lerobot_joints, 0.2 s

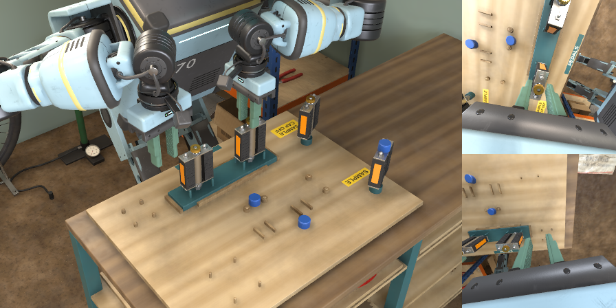R joints 142 61 -90 113 109 -103 46, 438 -301 1058, 0 0 -100, 14 -99 0, 28. L joints 125 6 -80 104 99 -98 -169, 379 -50 996, 0 -1 -100, -100 -3 0, 28. Torso joints 380. Base. Camera 1187 -723 1762, -61 47 -64, 61 79 0
{"right_j1.pos": 142.0, "right_j2.pos": 60.5, "right_j3.pos": -90.3, "right_j4.pos": 113.1, "right_j5.pos": 108.7, "right_j6.pos": -103.4, "right_j7.pos": 46.5, "right_grip.pos": 25, "left_j1.pos": 125.3, "left_j2.pos": 5.6, "left_j3.pos": -80.0, "left_j4.pos": 104.1, "left_j5.pos": 98.6, "left_j6.pos": -98.3, "left_j7.pos": -168.7, "left_grip.pos": 25, "t1.pos": 380.2, "forward.pos": 0.0, "left.pos": 0.0, "turn_left.pos": 0.0}

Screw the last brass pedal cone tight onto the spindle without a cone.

{"right_j1.pos": 142.0, "right_j2.pos": 60.5, "right_j3.pos": -90.3, "right_j4.pos": 113.0, "right_j5.pos": 108.6, "right_j6.pos": -103.4, "right_j7.pos": 46.4, "right_grip.pos": 25, "left_j1.pos": 125.5, "left_j2.pos": 5.8, "left_j3.pos": -80.0, "left_j4.pos": 104.3, "left_j5.pos": 98.8, "left_j6.pos": -98.2, "left_j7.pos": -163.2, "left_grip.pos": 32, "t1.pos": 380.2, "forward.pos": 0.0, "left.pos": -0.1, "turn_left.pos": 0.0}
